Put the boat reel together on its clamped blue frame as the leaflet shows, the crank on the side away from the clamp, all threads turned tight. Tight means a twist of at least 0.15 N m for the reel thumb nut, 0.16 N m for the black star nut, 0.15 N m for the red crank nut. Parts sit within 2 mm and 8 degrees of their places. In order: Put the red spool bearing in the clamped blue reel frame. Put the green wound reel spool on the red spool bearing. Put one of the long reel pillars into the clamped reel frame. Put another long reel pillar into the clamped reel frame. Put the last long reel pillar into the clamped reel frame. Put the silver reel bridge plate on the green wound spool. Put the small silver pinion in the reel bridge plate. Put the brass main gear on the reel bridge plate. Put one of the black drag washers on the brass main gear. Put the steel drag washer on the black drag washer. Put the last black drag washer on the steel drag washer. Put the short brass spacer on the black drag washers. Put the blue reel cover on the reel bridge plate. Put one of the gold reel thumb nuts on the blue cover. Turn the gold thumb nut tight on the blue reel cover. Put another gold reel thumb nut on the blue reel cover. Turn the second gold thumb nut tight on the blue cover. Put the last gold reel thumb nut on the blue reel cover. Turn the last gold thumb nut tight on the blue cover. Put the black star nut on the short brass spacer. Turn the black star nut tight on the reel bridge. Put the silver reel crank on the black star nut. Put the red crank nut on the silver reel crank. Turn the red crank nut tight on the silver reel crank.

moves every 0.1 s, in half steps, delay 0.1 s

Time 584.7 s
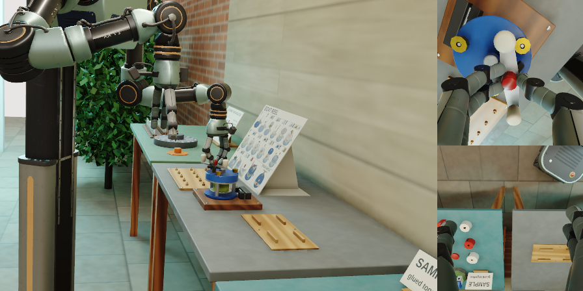C510 R473542534503600500470501595126t500425646i512574647m488574647e397506518 L502591693501600501424501435012t500515645i512486648m488486646e425538713

Lt500478490i500526489m500513495
hold
L497500500t500482492i500521491m500510496
Lt500493497i500508497m500504498
Lt500501500i500499500m500499500
Lt500502500i500498500m500498500
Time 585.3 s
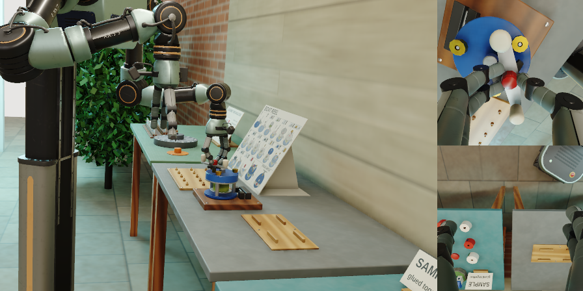C510 R473542534503600500470501595126t500425646i512574647m488574647e397506519 L502591693501600500421501439013t500515645i512485648m488486646e425538713

Lt500503500i500497500m500497500
Lt500504500i500496500m500497500
Lt500503500m500498499
Lt500501500i500496500m500498499
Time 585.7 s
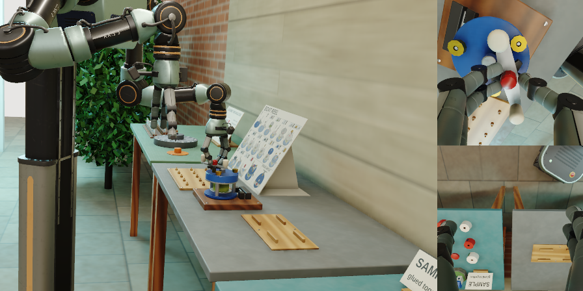C510 R473542534503600500470501595126t500425646i512574647m488574647e397506519 L502591693500600500421500439019t500519645i512483648m488483646e425538713

L500498503500496500500
L500498503500464500500i500499500m500499500
L498498504500426500500i500499499m500501501
L500500503500404500500i500500499m500500501
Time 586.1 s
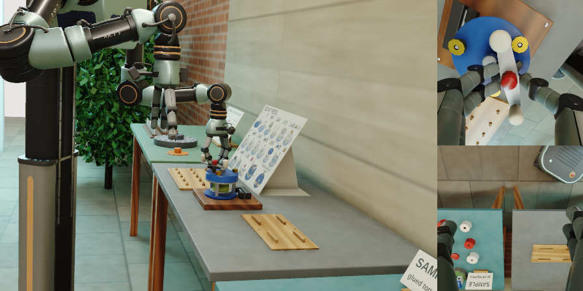C510 R473542534503600500470501595126t500425646i512574647m488574647e397506519 L502591693500600500426500433023t500520645i512479648m488481645e425538713

L500500503500404500500t500497500i500507498m500501501
L500498503500436500500t500495500i500507499m500504500
L500498503500474500500m500504500
Lt500495500i500505500m500501500
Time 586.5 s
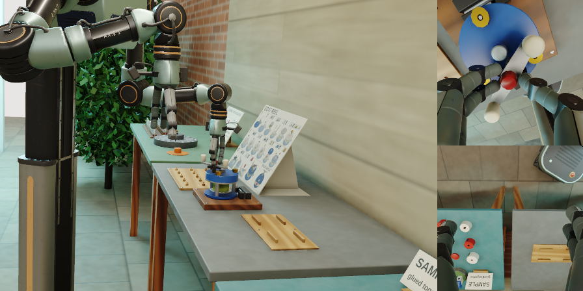C510 R473542534503600500470501595126t500425646i512574647m488574647e397506519 L502591693500600500478500402019t500518645i512483647m488481647e425538713

Lt500501500i500505500m500500499
Li500505500
Lt500501499i500505500
Lt500498500i500501500
